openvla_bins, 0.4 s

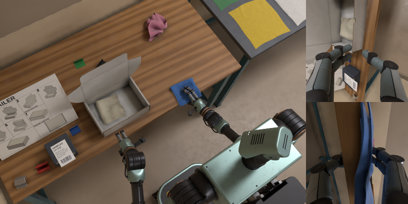R 177 -52 1862, -64 -64 43, -5 -52 -85, 45, tips 0 -31 146, 12 31 147, -12 31 146. L -140 169 1542, -30 -28 91, 40 83 38, 22, tips 0 20 145, 12 -19 146, -12 -19 146. Base. Camera 2476, 6 -37 -93

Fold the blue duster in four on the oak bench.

129 130 128 128 128 128 60 128 128 128 128 127 128 128 127 128 128 128 128 128 128 128 46 128 128 128 128 128 128 128 128 128 128 128 128
